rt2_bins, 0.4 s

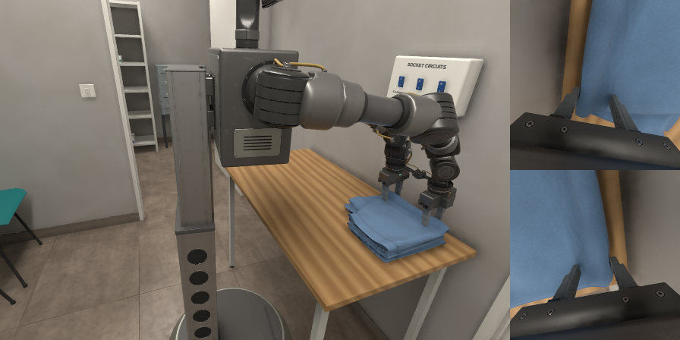R 691 -156 874, 18 2 -98, 97 15 18, 55. L 663 20 873, 17 3 -98, -97 -15 -17, 55. Base. Camera -102 -771 1397, 21 88 -41, 97 -22 3

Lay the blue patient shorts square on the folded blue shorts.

0 119 126 151 131 120 128 84 117 128 152 129 120 128 81 128 128 128
